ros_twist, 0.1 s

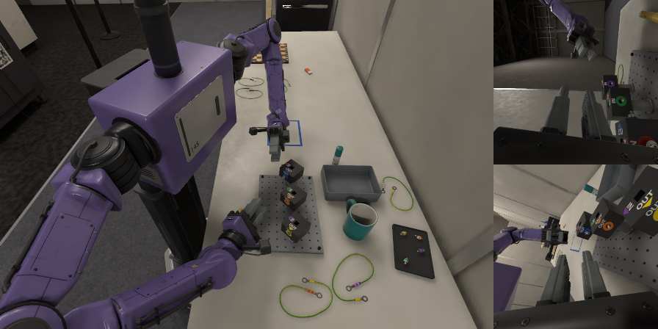R 308 -57 150, 4 98 -17, 54 -17 -82, 21. L 275 138 164, 32 -94 10, 24 -3 -97, 21. Base. Camera 476 -423 756, -33 60 -73, 89 45 -3

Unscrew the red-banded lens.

right_twist: {linear: {x: -0.021, y: 0.159, z: -0.083}, angular: {x: 0.46, y: 0.97, z: -0.49}}
right_gripper: {position: 0.021}
left_twist: {linear: {x: -0.067, y: 0.089, z: -0.093}, angular: {x: 0.26, y: -0.07, z: 1.00}}
left_gripper: {position: 0.021}
cmd_vel: {linear: {x: 0.000, y: 0.000}, angular: {z: 0.00}}
